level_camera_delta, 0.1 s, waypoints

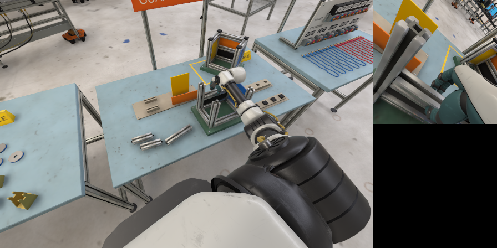R 172 631 674, 2 100 5, -43 -4 90, 22, tips 15 28 124, 24 65 125, 6 65 125, -10 43 56, -22 42 50. Base. Head -35 55. Camera 766, 0 82 57, 100 0 0

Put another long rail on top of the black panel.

R500500500500500500523t500489500i500511501m500514500r500499504l500498505 B500501500 E503500
